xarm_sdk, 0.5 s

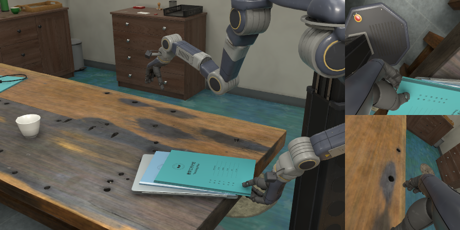R 299 -720 124, 1 0 -100, 42 -91 0, 96, tips 15 -12 123, 21 106 124, 4 106 125, -13 107 122, -28 104 102. L 154 16 28, 46 -82 -34, 16 -29 94, 4, tips 14 -38 125, 21 -56 126, 4 -57 126, -13 -58 122, -28 -53 109. Camera 577 923 698, -20 -90 -40, -98 22 -1
right.set_servo_cartesian([299.1, -719.9, 124.5, -179.9, -0.3, 24.8])
right.set_gripper_position(850)
right.move_thumb(14.9, -11.9, 123.1)
right.move_index(20.6, 105.5, 124.3)
right.move_middle(4.1, 106.0, 125.3)
right.move_ring(-12.5, 106.8, 121.6)
right.move_little(-28.1, 104.4, 102.2)
left.set_servo_cartesian([153.6, 15.7, 27.6, 109.7, 0.0, 29.3])
left.set_gripper_position(33)
left.move_thumb(14.1, -37.9, 124.6)
left.move_index(20.8, -56.3, 125.6)
left.move_middle(4.5, -56.8, 125.6)
left.move_ring(-12.7, -58.1, 122.2)
left.move_little(-27.8, -53.3, 109.2)

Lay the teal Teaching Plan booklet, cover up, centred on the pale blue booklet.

right.set_servo_cartesian([298.9, -719.7, 124.6, -179.9, -0.3, 24.8])
right.move_thumb(15.4, -11.4, 123.3)
right.move_index(20.8, 104.7, 124.5)
right.move_middle(4.2, 105.8, 125.2)
right.move_ring(-12.6, 106.7, 121.6)
left.set_servo_cartesian([105.7, 11.5, 30.6, 111.3, -0.2, 25.8])
left.set_gripper_position(123)
left.move_thumb(15.2, -31.9, 123.8)
left.move_index(20.8, -60.4, 125.6)
left.move_middle(4.3, -59.7, 125.3)
left.move_ring(-12.8, -61.6, 121.3)
left.move_little(-27.6, -62.8, 109.3)
